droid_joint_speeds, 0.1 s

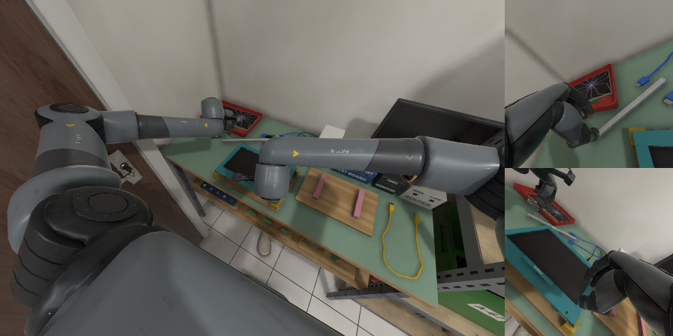R joints 91 25 -86 107 -135 82 -78, 440 121 125, 11 1 -99, 99 10 11, 27, tips 17 26 124, 26 70 125, 6 69 125, -13 40 67. L joints 45 81 -68 98 37 -44 80, 643 424 93, 10 1 -99, -92 -38 -10, 27, tips 16 -25 123, 25 -68 124, 6 -69 124, -13 -40 67. Torso joints 707. Base. Camera 118 35 606, 56 28 -78, 46 -89 0

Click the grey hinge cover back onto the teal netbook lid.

[0.00, -0.02, 0.00, -0.02, 0.00, 0.00, 0.00, 0.71, 0.000, 0.000, 0.000, 0.000, 0.000, 0.000, 0.000, 0.000, 0.000, 0.000, 0.000, 0.000, -0.10, -0.44, -0.03, -0.48, -0.30, -0.10, 0.28, 0.72, 0.000, 0.000, 0.000, 0.000, 0.000, 0.000, 0.000, 0.000, 0.000, 0.000, 0.000, 0.000, 0.000, 0.000, 0.000, 0.00]
